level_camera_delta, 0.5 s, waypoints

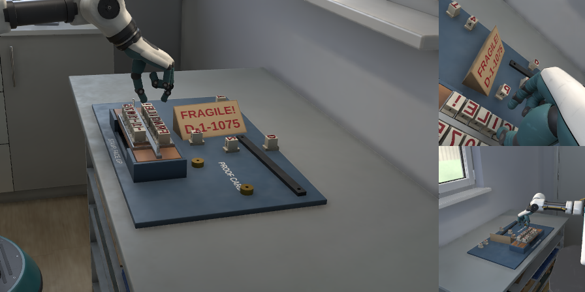R -119 422 1187, 0 100 0, 95 0 30, 16, tips 15 25 124, 15 69 125, 6 44 72, -9 40 65, -22 39 58. Base. Camera 548, 2 41 91, 100 -5 0

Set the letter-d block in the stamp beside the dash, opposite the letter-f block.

R500500501500500500499t500500500i500500500m500500503r500501501l501500501 B496493506
